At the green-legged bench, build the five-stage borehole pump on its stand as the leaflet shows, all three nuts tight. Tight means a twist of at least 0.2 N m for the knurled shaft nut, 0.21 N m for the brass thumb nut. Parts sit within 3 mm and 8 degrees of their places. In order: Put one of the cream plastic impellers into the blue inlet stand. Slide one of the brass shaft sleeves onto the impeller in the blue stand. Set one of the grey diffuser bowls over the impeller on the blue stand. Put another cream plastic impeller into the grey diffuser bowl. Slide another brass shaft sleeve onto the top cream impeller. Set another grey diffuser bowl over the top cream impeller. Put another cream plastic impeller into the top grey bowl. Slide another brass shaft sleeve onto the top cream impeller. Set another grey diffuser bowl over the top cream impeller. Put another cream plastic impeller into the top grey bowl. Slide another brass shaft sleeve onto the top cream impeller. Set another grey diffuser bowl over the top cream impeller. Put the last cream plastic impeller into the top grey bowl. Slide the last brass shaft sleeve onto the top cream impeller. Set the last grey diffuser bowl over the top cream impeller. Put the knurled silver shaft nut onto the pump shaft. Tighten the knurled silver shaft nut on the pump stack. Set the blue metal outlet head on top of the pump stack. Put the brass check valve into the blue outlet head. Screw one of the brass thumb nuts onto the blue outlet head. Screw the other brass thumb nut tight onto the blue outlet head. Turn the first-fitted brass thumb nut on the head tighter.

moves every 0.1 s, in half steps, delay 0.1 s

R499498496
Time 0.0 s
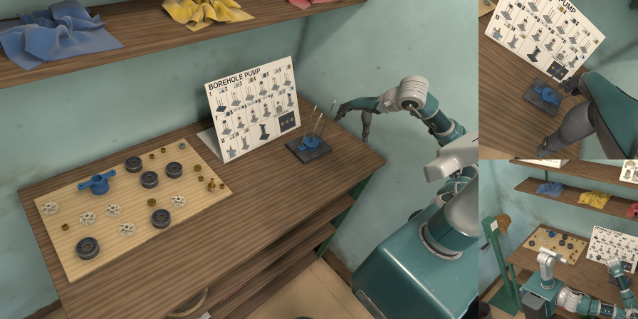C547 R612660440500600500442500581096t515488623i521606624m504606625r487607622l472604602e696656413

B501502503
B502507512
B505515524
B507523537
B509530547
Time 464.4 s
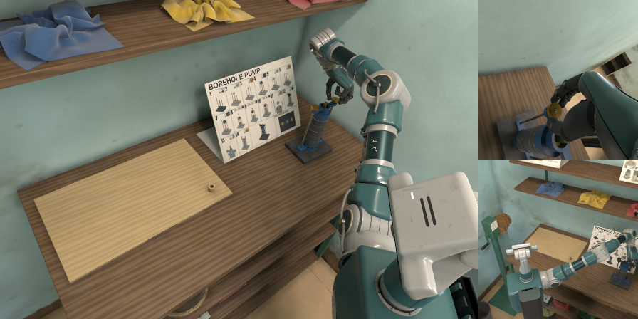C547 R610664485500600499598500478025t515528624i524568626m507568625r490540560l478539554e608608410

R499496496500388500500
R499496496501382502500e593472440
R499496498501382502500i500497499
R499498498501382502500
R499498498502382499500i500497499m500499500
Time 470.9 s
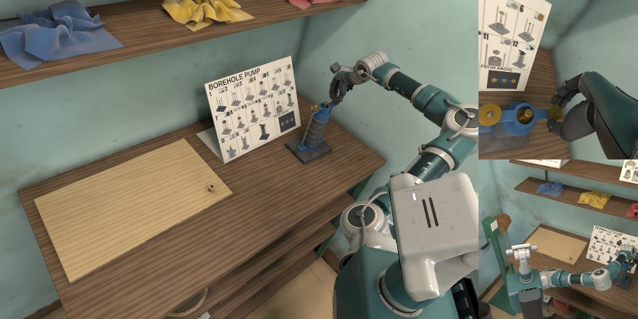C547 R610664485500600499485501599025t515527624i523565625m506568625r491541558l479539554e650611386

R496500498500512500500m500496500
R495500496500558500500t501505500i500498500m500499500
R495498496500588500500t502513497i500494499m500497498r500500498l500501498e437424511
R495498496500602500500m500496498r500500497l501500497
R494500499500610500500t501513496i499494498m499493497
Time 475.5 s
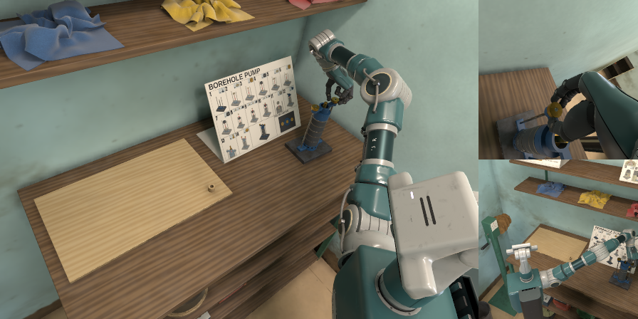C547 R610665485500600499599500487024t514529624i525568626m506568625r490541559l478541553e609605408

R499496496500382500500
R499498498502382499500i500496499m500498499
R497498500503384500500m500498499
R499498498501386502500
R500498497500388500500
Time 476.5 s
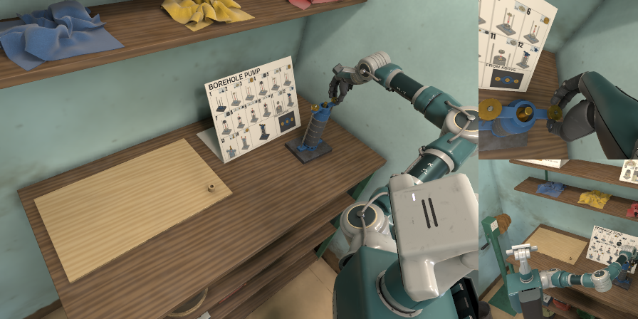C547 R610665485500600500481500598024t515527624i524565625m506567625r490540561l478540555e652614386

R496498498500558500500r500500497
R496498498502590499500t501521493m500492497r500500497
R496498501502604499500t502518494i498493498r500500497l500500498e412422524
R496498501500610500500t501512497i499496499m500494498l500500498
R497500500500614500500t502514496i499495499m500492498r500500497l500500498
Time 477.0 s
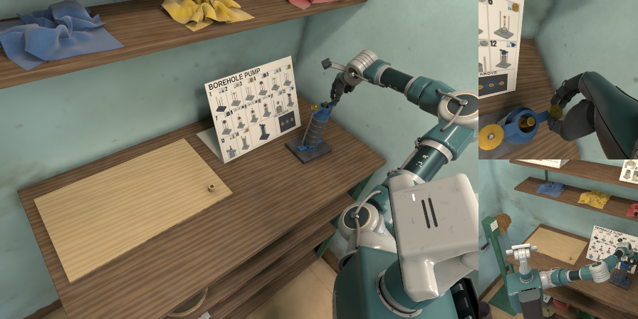C547 R610665484500600499528501596020t515531623i524564624m506567624r490541561l479540555e641600387

R498500497500616500500t502517495i499493498m500491497r500501497l500501498
R498500497500618500500t503519494i498492498l500501498
R498500497500618500500m499490496
R498502494497618500500t502518494r499501499l500501499
R499502491498608501500t501512496i499494498m499492497r500501499
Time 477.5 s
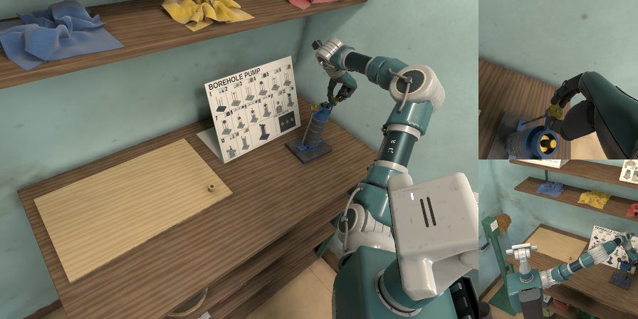C547 R610665485500600500597500526020t515531624i524565625m506567625r490542557l478541552e616598401

R499502491498568501500t499503499i500498499m500498499r500501500
R499502491498518501500t499499500i500500499m501501500r500499501l500499501
R497500492498456501500t499499500i500501500m501502500
R498500494500408500500
R499496496500384500500t499500500e584452442
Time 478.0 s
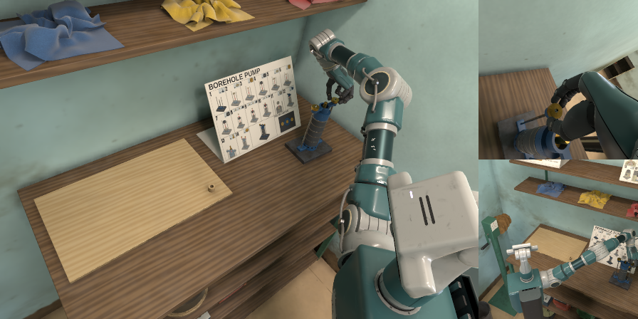C547 R610665485500600499599500486023t516530624i524568625m507568625r490541557l478541552e608604408

R500496497500380500500i500498500m500499500
R498498501500380500500i500497499
R499500498500380500500
R498498497501382502500i499498500
R499498496501386502500
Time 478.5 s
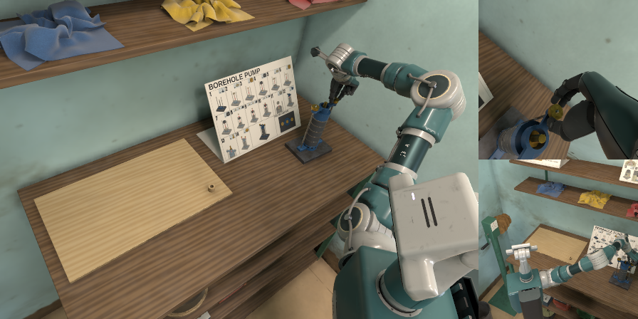C547 R610665485500600499564501577023t515529624i524566624m507569625r490541557l478541552e630596392

R502498496501392502500
R503500498502398499500t499498500i500501500r500500502l501500502
R502500499503422500500i500497500m500496500r500499509l501498507
R499500498503460500500
R496498498500510500500m500496500
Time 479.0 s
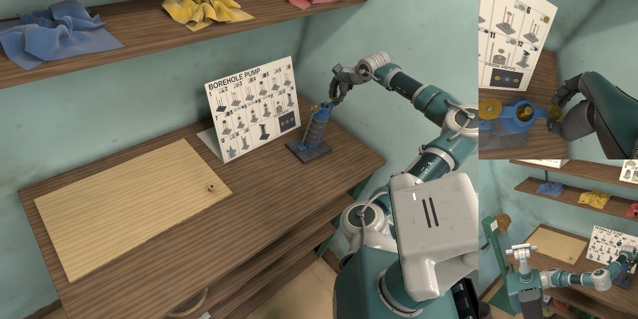C547 R611665485500600499481501598025t515527624i523566625m507568625r490541560l479540555e651612386

R495498496500558500500t500505499i500499500m500499500e462448505
R495498496500588500500t501514497i499496499m499496498r500501498l500501499
R495500496500604500500t503522493i499492497m499492496r500500497l501500497
R496500498500610500500t503521494i499491497m499490496l501501497
R496500498502614499500t502513497i499492498m500491497r500500497
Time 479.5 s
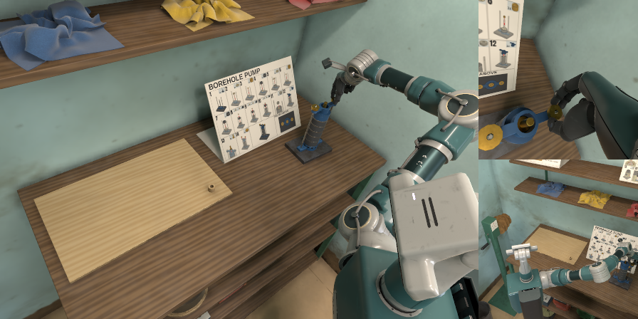C547 R610665484500600499529501596020t514530624i523564625m506566625r490541564l479539558e640600387

R496500498502616499500t503515496i499491498m500490497r500500497l501500498
R496500498500618500500t503517495i498490497m500489496l500500498
R498502497498618501500t503519494i498489497r500500497l500500498
R496502495498618501500t503518494l500500498
R498502494498606501500t502512496i499493498m500492497
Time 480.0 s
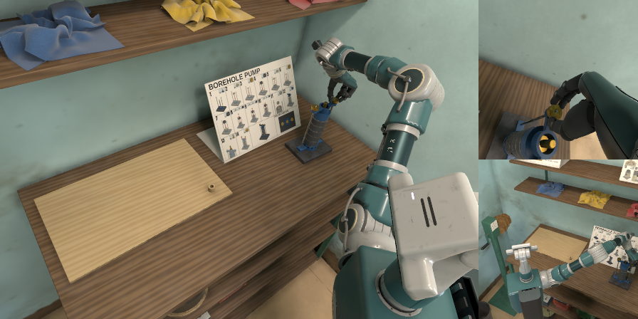C547 R611665485500600500597500526019t515530624i524564625m506566625r490540560l479540554e615597401

R497504492498568501500t500503499i500498499m500498499r500500501l500500501
R497502492500530503500t499499500i500501500m500501500
Rt499499500m500501500
R498502494t499498500i499501500m500501500
Rm500501500
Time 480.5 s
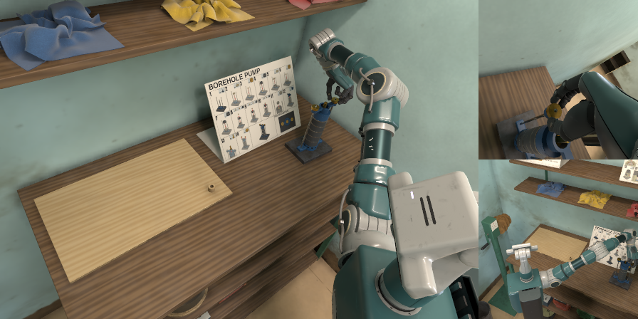C547 R610665485500600500596500473023t515529624i525567626m506567625r490540560l479540555e605606410

Rt500499500
R498500497500488500500
R498498497500448500500i500498499e535474477
R499496496500408500500i500497499
R502494496501388502500
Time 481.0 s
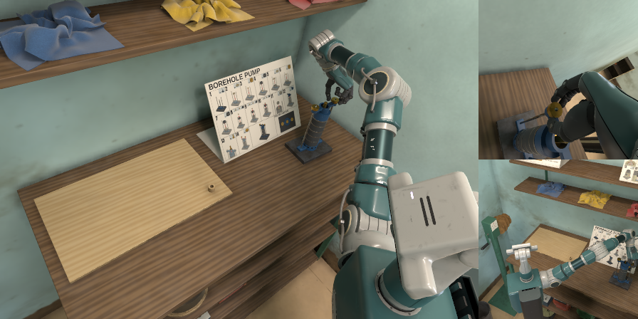C547 R610665485500600499599500488026t515528624i524569626m506569625r490540561l479540555e607604408

R500496497503384500500i499496499
R499498498503382500500
R499498498500382500500
R499498498500384500500i500497500
R499498498500388500500
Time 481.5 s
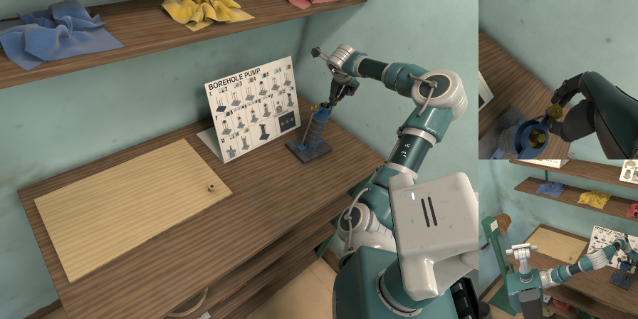C547 R610665485500600499563501577025t515528624i524567625m506569625r490540561l479540555e630595391

R500498497503394500500
R502498499503402500500i500501500
R502498499501424502500t500503501i500497500m500495500r500500506l500499505
R499500498500458500500t500498500i499500500
R496500498500506500500t500499500m500498500
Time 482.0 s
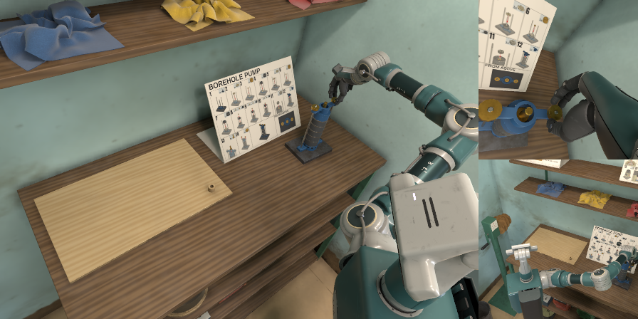C547 R610665485500600499481500598024t515527624i524565625m506568625r490540562l479539556e651612386

R495498496500554500500t501509498i499497499m500498499r500501500l500501500e464450504
R495498496500586500500t502518495i499493498m500495497r500500497l501501498
R496498498502602499500t501513497i500494499m500495498l501501497
R496500498502610499500t501513496i499493498m499492496r500500497
R496500498500614500500t501514496i499492497m499491496r500500497l501500498e394466552
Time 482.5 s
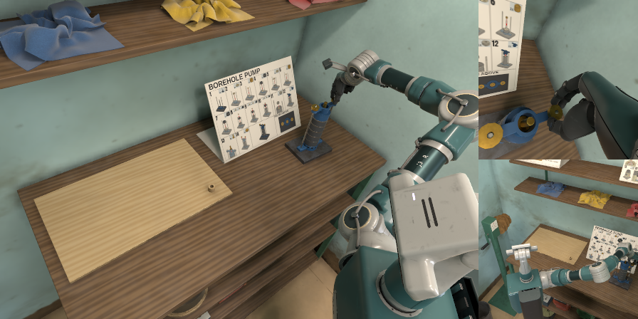C547 R610665484500600499526501596021t515530624i523564625m507567625r490540564l479540557e641600387

R496500498500616500500t502515496m499490496r500500497l500500498
R498500497500618500500t503517495i499491497m500489496r500500497l500500498
R498500494500618500500t503519494i499490497m500489496r500500497l500500498
R498500494498618501500l500501498
R498502494498610501500t502514496i498492498m499491497
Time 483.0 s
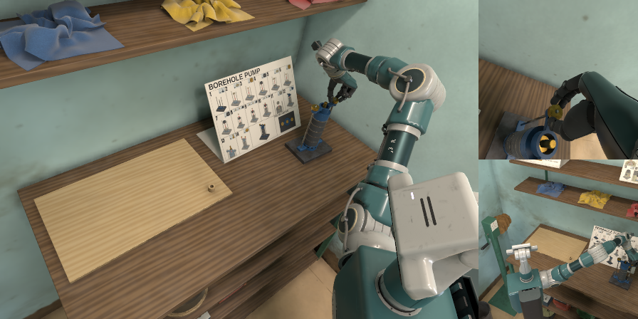C547 R611665485500600500596499528019t515531624i524564625m506566625r491540560l479540554e615597400

R498502494498574501500t501504499i499497499m500497499r500500501l500500501
R497502492498524501500t500499500i499500500m500501500
R497500492500460503500t500498500i500501500
R498500494500412503500m500501500
R499496496501386502500
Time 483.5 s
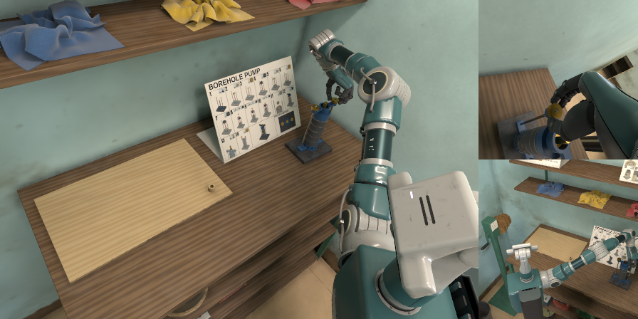C547 R610665485501600500599499485023t515529624i524567625m506568625r491540560l479540554e607604408

R499498498500380500500
R497498500500380500500i499497499
R499498498500380500500m500499500
R500498497501382502500
R499498496501386502500i500498499e611560466
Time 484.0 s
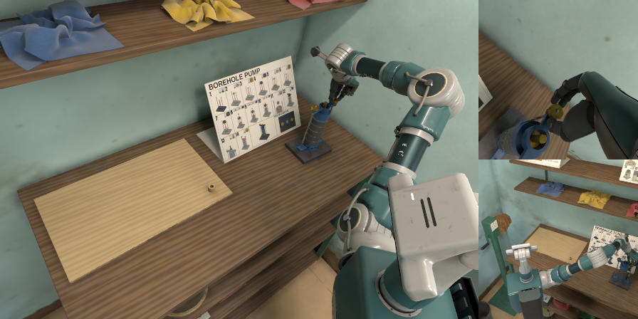C547 R610665485500600499565500576024t515529624i524566625m506569625r491540560l479540554e628595392

R500498497501392502500
R500500497501400502500t499501500i500499500
R499500498503420500500t500505499m500497499r499500505l500499505
R499500498502454499500t501514496i499496499m500493497r499501503l500500503
R497498500502500499500t502522493i498492498m500490496r500501499l500501499
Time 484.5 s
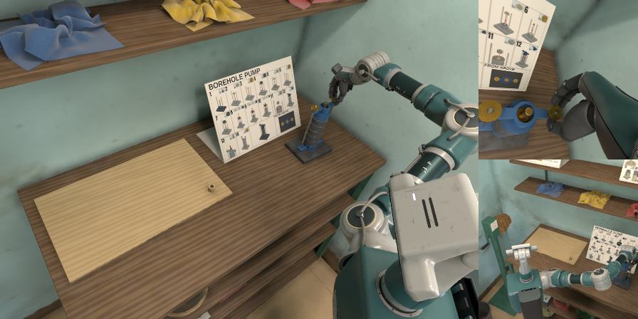C547 R610665485500600499482501598023t515528624i524565624m506567625r490540561l479540555e651612386

R496498498500550500500l501501497
R496498498500584500500i499492498
R494498499500602500500t501517495i499494498m499493498r500500497l501501498e412420519
R494500499502610499500t501513497i500495499m500494499l500501498
R496500498502614499500t502515496i499494499m500493498r499501497
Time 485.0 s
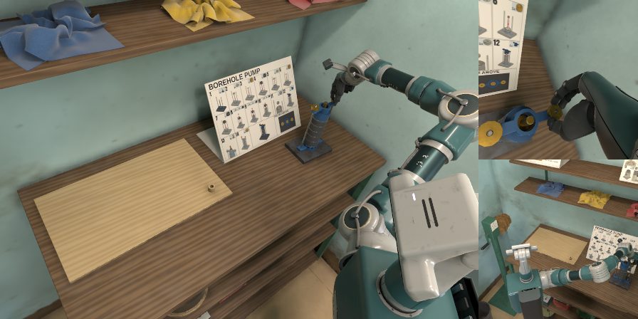C547 R610665484500600499525501597020t515530624i523564624m506566624r490541560l479540554e641600387

R498500497500616500500t502517495i499493498m500491497l500500498
R498502497500616500500t502519493i498491497m499489496r500501498l500501498
R498502497500618500500
R499502496498618501500r500501499
R498502494498612501500t502514496i499492498m500492497
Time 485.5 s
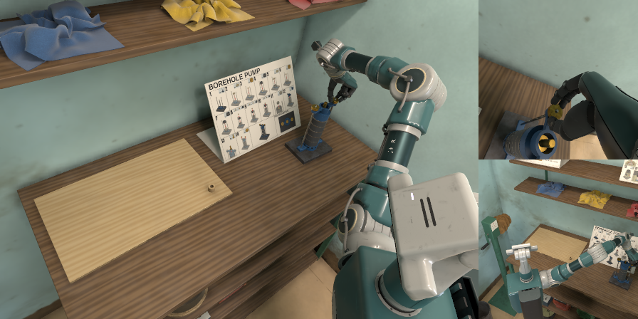C547 R610665485500600500595500530019t515531623i523565625m506566625r490542556l478542551e615596400

R500504493498576501500t500505499i500497499m500497499
R499504491498536501500t499499500i500500499m500501500r500499500
R499502491t499499500i500501500
Rt499499500m500501500
hold
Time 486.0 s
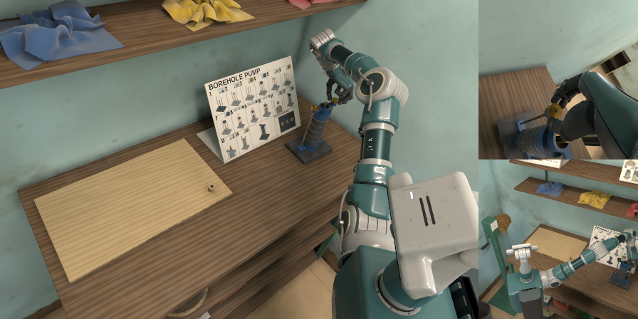C547 R610665485500600500596500474023t515529624i524567625m506567625r490542556l478542551e604606410

hold
R499498498500454500500m500499500
R499498498500408500500
R498494494503384500500i499497500m500499500
R499494496503382500500
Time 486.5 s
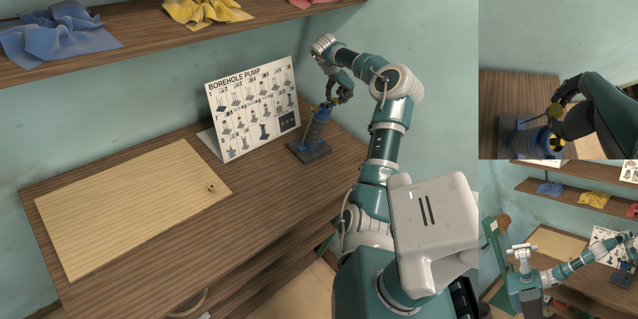C547 R610665485500600499599500514024t515529624i524568625m505568625r490541556l478542551e609600405

R499496498500382500500i499496499
R500498500500382500500
R499498498500384500500m501498500
R500498497503386500500i500497499m501498499
R500498497503394500500i500498499e602580481
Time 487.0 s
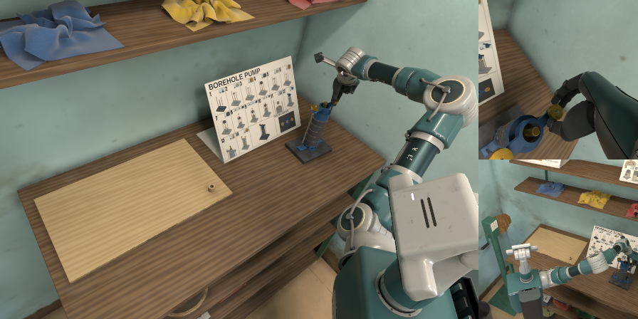C547 R610665485500600499539501592023t515529624i523566625m506568626r490541556l478542551e633596389

R500498497500402500500t500501499m500498499
R499500498500422500500t500502500i500501501r500499510l501497509
R499500498501454502500t501511498i500497500m500495499r500499508l501497507
R499498498502500499500t501520494i499493498m500492497r500500503l500499503
R499498498500550500500t501523493i499491498m500491497r500500497l500500498
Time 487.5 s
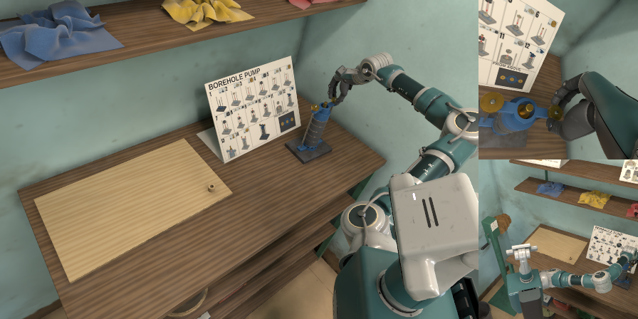C547 R610665484499600499476500597021t516529624i523565625m506566625r490540564l479539558e652613386

R497498500500584500500m499490497r500500497
R497498500500602500500i499492498m499490496r500500497l501501498e411418520
R497500500502608499500t499514496i499495499m500492498l501501498
R497502500502614499500i499495498m500492497r500501497l500501498
R498500497500616500500t500513496l500500498
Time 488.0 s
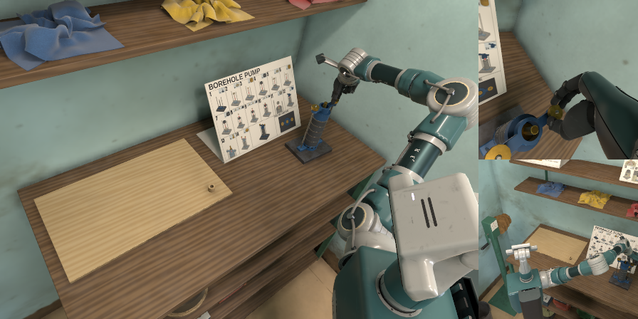C547 R610665485500600500552500586020t515530624i523564625m506566625r490541559l479541554e635596388

R498502497500618500500t501514496r500501498l500500498
R499502496500618500500t501516495i499493498m500490496l500501498
R498502494498616501500t501519494i499492498m500488496r499501499
R499502491498612501500t501516495i499493498m500490497
R499504491498576501500t500506498i499497499m499496499r500501500
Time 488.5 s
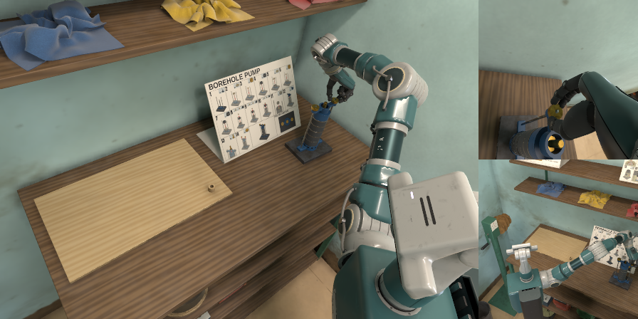C547 R610665485500600500600500499019t515531624i524565625m507567625r490542557l478542551e610598404

Rt500499500i499500500m499500500r501499501l500499501
R499502491498478501500t499498500i499501500m499501500
R497500492498436501500m500501500
R499498496501414502500
R499498498501408502500
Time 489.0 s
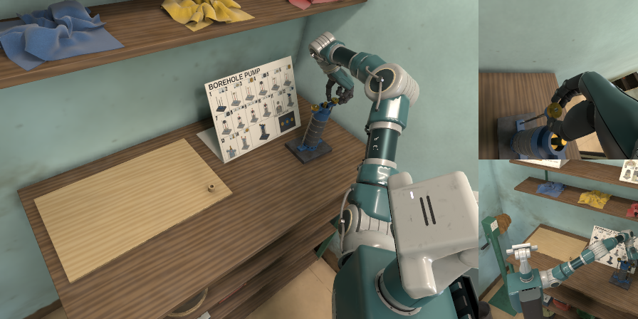C547 R610665485501600499600499502024t515529624i524569625m506568626r491541557l478541552e607601406

R500498500501408502500i500497499
R497498500500408500500m500499500
R499498498500410500500i500497499
R498496497500414500500i500501500r499499509l501498508
R499496496501440502500t500503500i500500501m500497499r499499508l501498507e561518478
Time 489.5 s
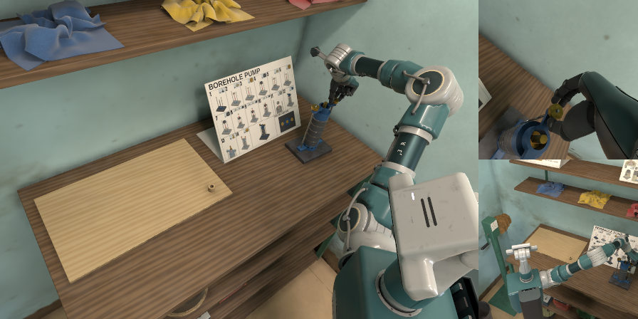C547 R610665485500600499569501572024t515529624i524567625m506569626r491541558l478541552e624593393

R500498497t501511497i499496499m500493497r499500504l501500504
R499500498501524502500t502519494i499492498m500490496r500501498l500501498
R497500500502564499500t501514495i499495498m500492497r500500497l501500497
R496500498502584499500t501514496i500495499r500500497l501500498
R496500498500588500500t502516495i499494499m499491497r500500497l501501498
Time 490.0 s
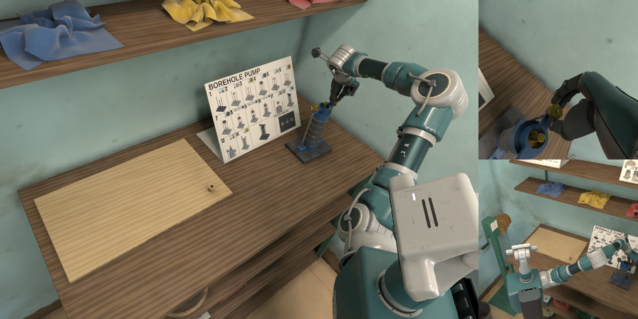C547 R610665485500600500575500566020t514531623i523566624m507567625r490540562l479539556e626594392

R499500496498590501500t503518494i499493498m499489496l500500498
R499502496498590501500t503516495i499494498r500501497l500500498
R501502494500588500500t503514496i499494499m500490497l500500498
R500502493499584498500t502511497i499495499m500492498
R500502493497558500500t501504499i499498500m500497499r500499500l501500500
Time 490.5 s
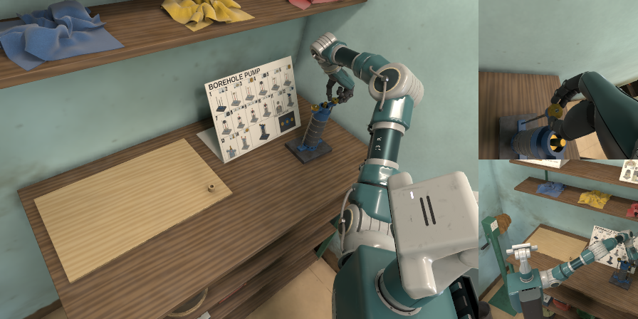C547 R610665485500600500600500493020t515531623i524566625m506567625r490541558l479540553e609600405

R500502493498528501500t499500500i500500499m500501500r500499501l500500501
Rt499499500
Rr500500501l500500501
Ri499499500
Rm500499500
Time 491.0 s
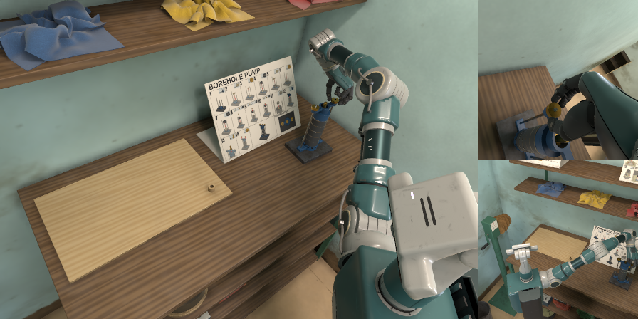C547 R610665485500600500597500474024t515530624i524568625m506568625r490540559l479540554e604606410

Rt500501500i499498500
hold
Rt500502500i500497500
R502500496t500502499i500497500
Ri500496500
hold
Ri500497499
hold
R499500496500480500500t500503500i499497499
R499498498500436500500t500503499i499497499
R499496498502400499500
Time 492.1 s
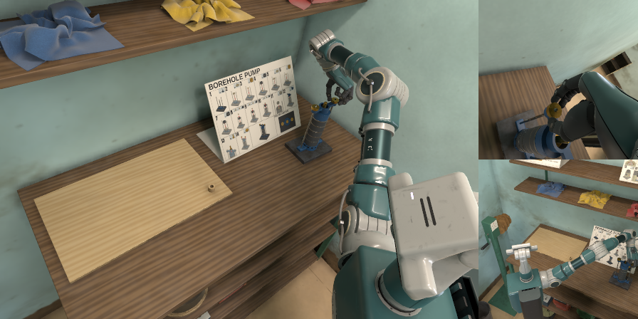C547 R610665485500600499598500479023t514530623i524568625m506568625r490540560l479540554e605605409

R499496496503386500500t500503500
R499496496501384502500t499503500i500496499
R500496497500382500500
R502498499502384499500t499503499m500498499
R500498497502386499500
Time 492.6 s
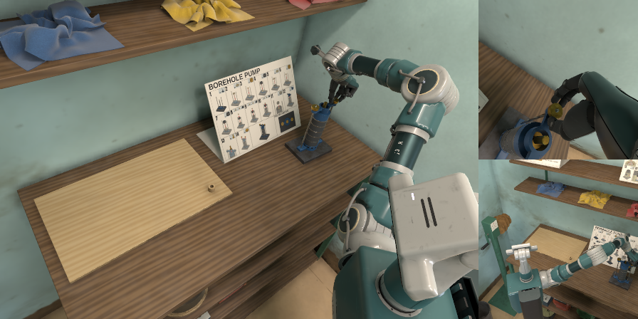C547 R610665485500600499574501567022t515530624i524567625m506569626r490540560l479540554e624593393

R502496496500390500500i499498499m499497499
R503496498500396500500
R503498498501406502500
R502498499501438502500t498504499i500499500
R499498498503472500500m501498499
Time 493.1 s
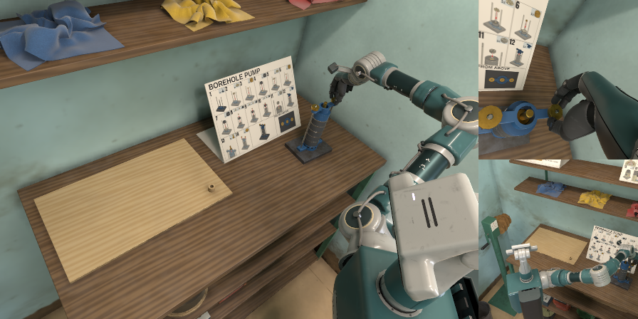C547 R610665484500600499489501599022t515530624i523566624m505567625r490540560l479540554e649608385

R496498498502494499500t497505498
Rt499504499i500501500r500500506l500499505
Rt501512497i499498500m500494498r500500504l500500504
R500500500500506500500t502516496i499496500m500492498r500501500l500501500
R500500500500534500500t502517495i499494499m500492497r500500497l501501497e477472506
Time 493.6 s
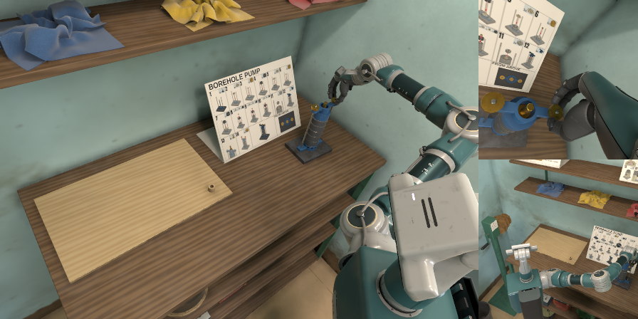C547 R610665484500600500477500597022t515530624i523566624m506567625r490540564l478539558e651612385

R497500500500568500500t501520493i499493498m500490496r500500497
R497500500499594498500t501523491i499491497m499489495r500500497l501501498
R497500500499608498500t502523492l500501498
R497500500502590499500i499492498m499488496r499501497l500500498
R499500498502550499500t504522492l500500498
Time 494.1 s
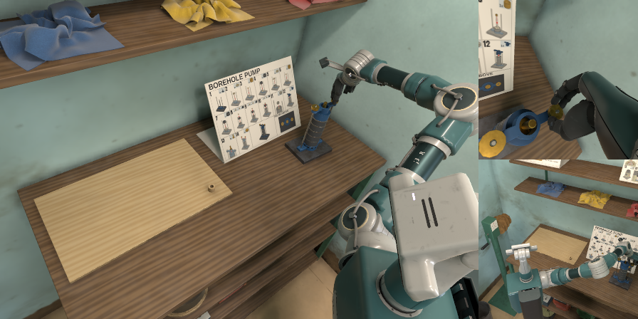C547 R610665484500600499536501593019t515531623i524564624m506567625r491541559l479541554e636597388

R502500496500518500500t506524491i499493498m500486495r500501498
R502500496498506501500t507527489i499491497m499484494
Rt503514495i499495498m500492497
R500500497500502500500t499500500i499500500m499500500r500500501l500500501
Rt499499500i499501500m500502500
